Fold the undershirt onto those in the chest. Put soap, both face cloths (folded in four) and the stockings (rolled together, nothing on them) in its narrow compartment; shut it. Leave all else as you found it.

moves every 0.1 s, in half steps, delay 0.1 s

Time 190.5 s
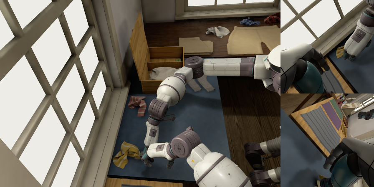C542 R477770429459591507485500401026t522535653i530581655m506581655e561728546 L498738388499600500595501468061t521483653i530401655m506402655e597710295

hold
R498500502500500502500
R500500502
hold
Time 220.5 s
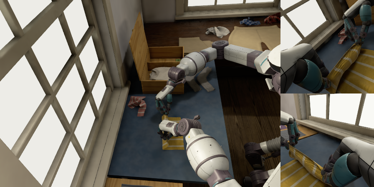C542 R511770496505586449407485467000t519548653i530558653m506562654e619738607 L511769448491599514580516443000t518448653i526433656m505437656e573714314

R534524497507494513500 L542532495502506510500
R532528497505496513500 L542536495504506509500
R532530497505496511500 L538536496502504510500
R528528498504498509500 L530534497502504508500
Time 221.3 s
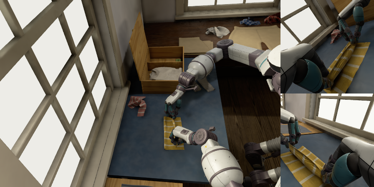C542 R522780495493589455412474461000t519548653i530558653m506562654e629741611 L524781446480596517575527439000t518448653i526433656m505437656e581724308

L504506499
hold
R500500500
hold
R502502500502502500500 L500500500500500498500
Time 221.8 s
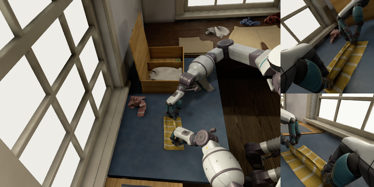C542 R522781495492589455412473460000t519548653i530558653m506562654e630741612 L525782446479596518574528438000t518448653i526433656m505437656e582724307

R502502500506502499500 L502502500497498497500
R504504499512504497500 L504506499495498495500
R505506497518504498500 L506510499494498493500
R507510496522506497500 L508512498492498492500
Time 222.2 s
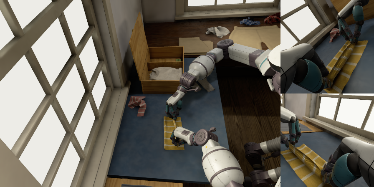C542 R523781495493591458411475461000t519548653i530558653m506562654e629741611 L526782446481597516575525439000t518448653i526433656m505437656e581724308

R507510496525506494500 L508514498491498488500
R508510498525506494500 L508512498491498488500
R507508496521504495500 L506510499492498490500
R506508499518504496500 L506508499494498493500
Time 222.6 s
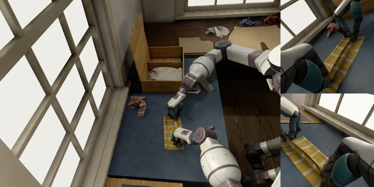C542 R524784495494596473409484461000t519548653i530559653m506562654e625741609 L527785446488599510577516439000t518448653i526433656m505437656e578723310

R502504502514504497500 L506508499495498495500
R502502500510502498500m501492496 L504506499497498497500
hold
L500502498500500498500
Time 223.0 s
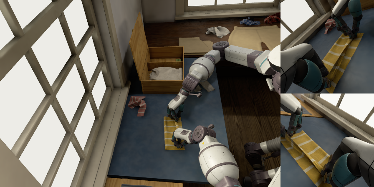C542 R525785495496598483408489462000t519548653i530559653m506562654e620741607 L529787446491599507579511439000t518448653i526433656m505437656e576722312

hold
hold
hold
R502502502502500500500i498487494m500492496e498492502 L503500497i503522491
R505502503504500499500t504518493i499494497m500499498 L505500497498500498500t505485493i503514494m501504496
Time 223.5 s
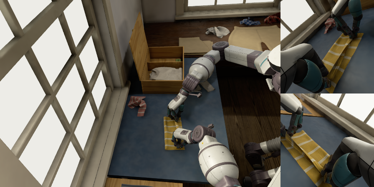C542 R525785495496599483408490462000t519548653i530559653m506563654e620741607 L529787446492599506579510439000t518448653i526433656m505437656e576722312

R507500503506500499500t503500498i500510501m500511500 L505502497497500497500t504504499i504497498m501489500
R505500503505500497500t504486501i501520501m501512500 L503502495497500497500t503517501i503488500m501483499
R505500503505500497500t504482501i500521501m500514500 L503500495497500497500t502520501i502484499m501484499
R506500501505500497500t502483502i500518500m500512501 L505500497497500497500t501518501m501488499
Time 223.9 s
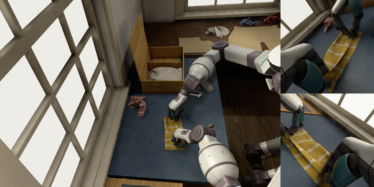C542 R526785495497599486408492462001t520548652i530568654m506571654e619740607 L529787445494600505579508439002t521451652i529430654m505429655e576722312

R506500501506500499500t500493500i501507499 L506500499t500507500i501494500m500495500
R506502501505500497500t500499500i500501500m500503500 L506500499499500496500t500501500i500499500
R506502501505500497500 L503500497497500497500
Rt500501500 L503500497497500497500
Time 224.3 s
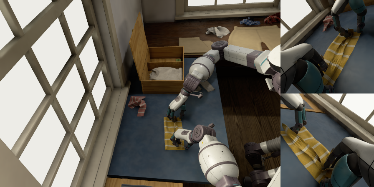C542 R528785496498600490408495462030t521533653i530583654m506583655e618740607 L531787444496600503579506439030t521468653i530417655m506418654e576721312

R502500502504500499500i500499500 Le498488498
hold
R500498500500500500500
hold
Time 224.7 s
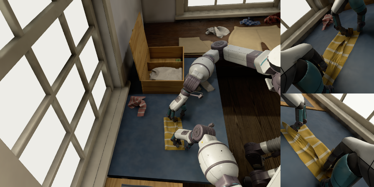C542 R528785496499600492408497462028t521533653i530582655m506582654e617739606 L531787444497600502579504439029t521467653i530418655m506418654e575720313

hold
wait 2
R506500499502500500500 L503500497500502498500
R510500500 L509500496
R516500500503498497500 L513500493498502498500
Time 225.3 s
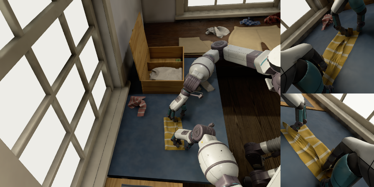C542 R529785496500600493408497462028t521533653i530582655m506582654e618739606 L532787444498600502579503438029t521467653i530418655m506418654e575719313

R521500502503496497500 L517500492497502497500
R525498503505496497500 L520498489497504497500
R530498504506496499500 L522498489497504497500
R530498504504496501500 L524498489498504498500
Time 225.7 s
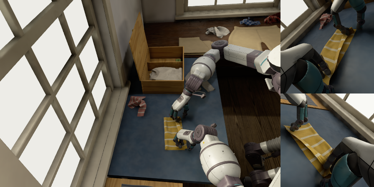C542 R533785497501600496408500460028t521533653i530582655m506582654e618739607 L535787442500600500577501437029t521467653i530418655m506418654e576719311

R531498501504496501500 L524498489500504500500
R529498502504496501500 L526498488500504500500
R529496502504496501500 L524496489500506500500
R528494504502494502500e514486509 L522492487500506500500
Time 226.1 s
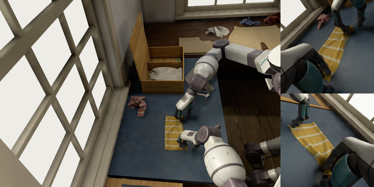C542 R539785497500600499409500458028t521533653i530582655m506582654e621738608 L540786439500600500576500435029t521467653i530418655m506418654e580719308

R526490507502494500500 L516486488500508500500
R522484507 L512480489500508498500
R517478504500496500500 L510478492500508498500
R513474505 L507476494500508500500
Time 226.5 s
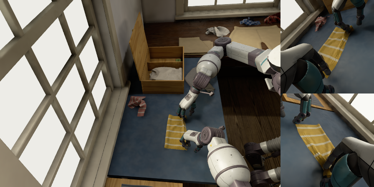C542 R544782498500600500411500455028t521533653i530582655m506582654e624735611 L543783437500600500572500431029t521467653i530418655m506418654e583717305

R509472504500498500500 L503474495500508500500
R505476505 L501476496500506500500
R503480503500498498500 L501480496500506498500e505482495
R500486502 L500486498
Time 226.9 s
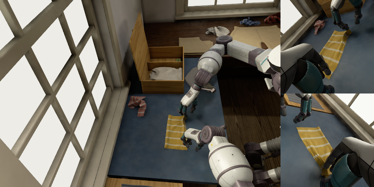C542 R546777499500600500411500453028t521533653i530582655m506582654e626733612 L544779436500600500569500427029t521467653i530418655m506418654e585715303

R500488502 L498490498500502500500
L500496500
hold
hold
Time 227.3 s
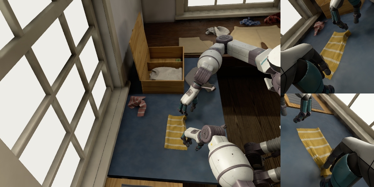C542 R546775499500600500412500453028t521533653i530582655m506582654e626732612 L544777436500600500567500426029t521467653i530418655m506418654e586713303

hold
R494496493500494502500t500497500i500503500m500504500 L499496494t500503500i500497500m500496500
R487492487500490502500t500493500i500507500m500507500 L498490484t500506500i500494500m500494500
R478490476500484500500t500490500i500510500m500510500 L496484474500498500500
R473488471500480500500t500489500i500511500m500511500 L495480466
